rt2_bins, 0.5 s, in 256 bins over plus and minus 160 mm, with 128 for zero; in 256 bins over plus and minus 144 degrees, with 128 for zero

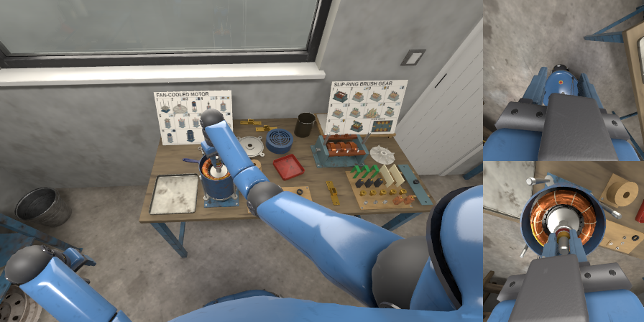R 640 -35 256, 1 1 -100, 33 -94 0, 24. L 333 443 224, 13 12 -98, 67 -75 0, 58. Base. Head -13 53. Camera 103 -16 953, 59 -13 -80, -22 -98 0

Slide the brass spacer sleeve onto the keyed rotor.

0 128 129 125 128 128 128 159 128 128 128 128 128 128 99 128 128 128 128 128
